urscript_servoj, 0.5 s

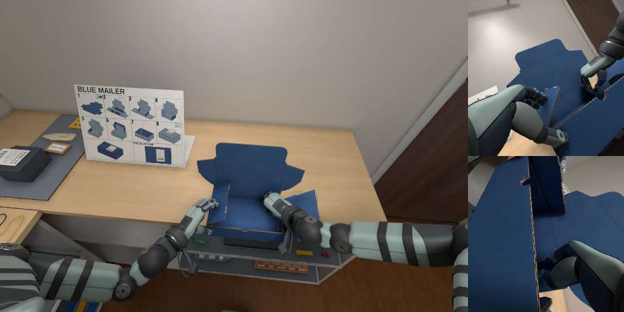R joints 76 43 57 112 -17 38 -122, 494 -74 857, 48 2 -88, 57 75 33, 0, tips 11 34 103, 17 43 106, 4 44 105, -10 47 102. L joints 44 58 69 126 -54 21 -119, 411 100 903, 47 -54 -70, -79 10 -61, 66, tips 13 0 105, 17 -79 105, 4 -78 105, -10 -79 102. Torso joints 781. Base. Head 6 49. Camera 127 10 1512, 66 7 -75, 11 -99 0
servoj([1.3230, 0.7502, 0.9970, 1.9522, -0.2949, 0.6557, -2.1365]) # right
rq_move(255) # right
set_thumb([0.011, 0.034, 0.103]) # right
set_index([0.017, 0.043, 0.106]) # right
set_middle([0.004, 0.044, 0.105]) # right
set_ring([-0.010, 0.047, 0.102]) # right
servoj([0.7742, 1.0193, 1.1978, 2.1943, -0.9438, 0.3578, -2.0698]) # left
rq_move(47) # left
set_thumb([0.013, 0.000, 0.105]) # left
set_index([0.017, -0.079, 0.105]) # left
set_middle([0.004, -0.078, 0.105]) # left
set_ring([-0.010, -0.079, 0.102]) # left
set_torso([0.781])
set_base([0.000, 0.000, 0.0000])
set_head([0.1053, 0.8467])

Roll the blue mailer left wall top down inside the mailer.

servoj([1.3026, 0.7373, 0.9873, 1.9247, -0.3121, 0.6343, -2.1487]) # right
set_thumb([0.017, 0.063, 0.087]) # right
set_index([0.015, 0.022, 0.095]) # right
set_middle([0.004, 0.037, 0.101]) # right
set_ring([-0.010, 0.043, 0.101]) # right
servoj([0.8674, 0.9157, 1.2630, 2.3077, -0.8470, 0.9053, -2.3115]) # left
rq_move(98) # left
set_thumb([0.013, -0.006, 0.105]) # left
set_index([0.019, -0.077, 0.105]) # left
set_torso([0.780])
set_base([0.000, 0.000, -0.0004])
